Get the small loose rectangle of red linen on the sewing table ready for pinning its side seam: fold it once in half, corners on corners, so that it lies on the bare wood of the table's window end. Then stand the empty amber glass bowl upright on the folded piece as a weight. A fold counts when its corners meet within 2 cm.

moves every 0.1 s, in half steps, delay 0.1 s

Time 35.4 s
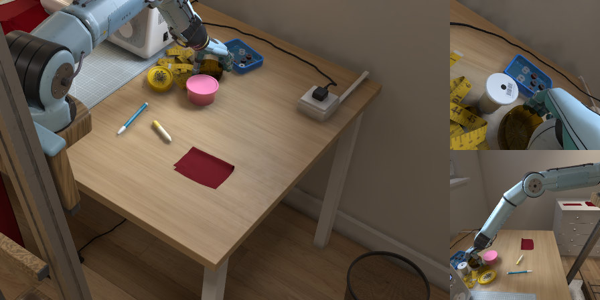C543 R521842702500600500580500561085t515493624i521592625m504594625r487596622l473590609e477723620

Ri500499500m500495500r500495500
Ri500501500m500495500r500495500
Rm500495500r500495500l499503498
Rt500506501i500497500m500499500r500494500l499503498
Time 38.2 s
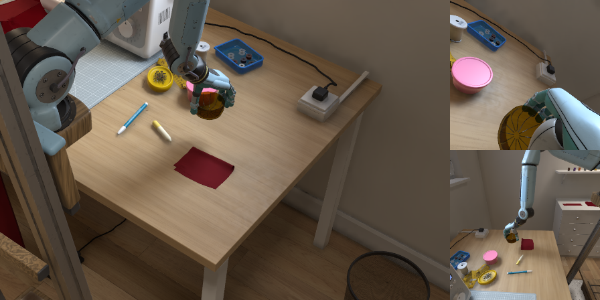C543 R520820632501600500580500560075t515498625i521588625m504588625r487583622l472584609e505676591

R496554384e566554447
R497558399e557564456
R498550421e545558465
R497536444e530544476
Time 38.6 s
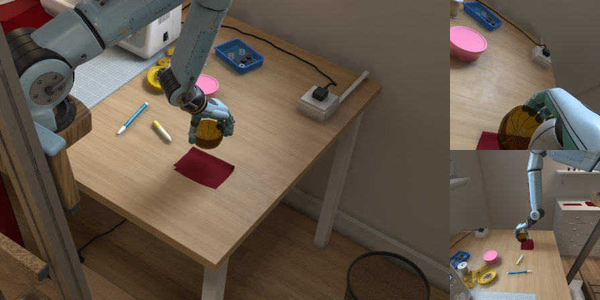C543 R520828611500600500580500560075t515498625i521588625m504588625r487583622l472584609e516684581

R497518469e515526487
Re505510497
hold
R498498500
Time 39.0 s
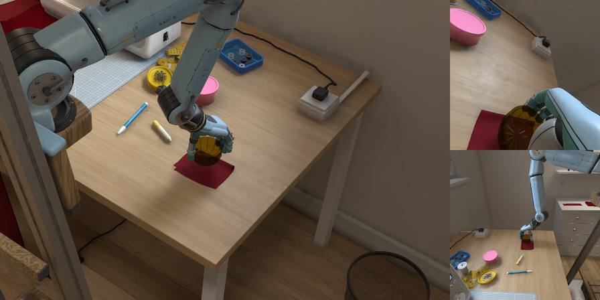C543 R520833604500600500580500560075t515498625i521588625m504588625r487583622l472584609e520690578

hold
R498502500
R499510498
R497520497
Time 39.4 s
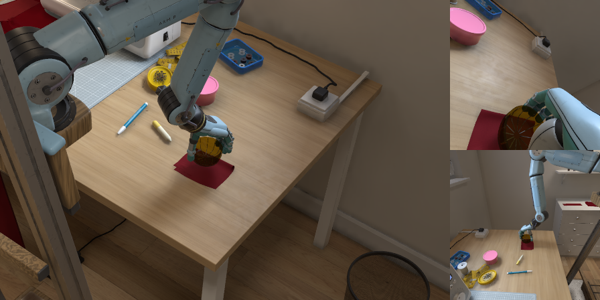C543 R520834604500600500580500560075t515498625i521588625m504588625r487583622l472584609e520690579

R497526497
R497528497
R497526497
R497522497t501515502
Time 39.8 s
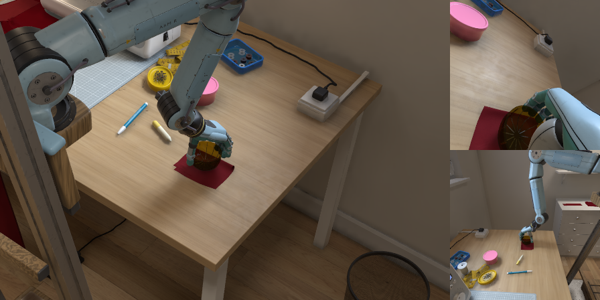C543 R520838604500600500580500560075t515498625i521588625m504588625r487583622l472584609e521694579

R499512498
hold
R498500500
R498498500
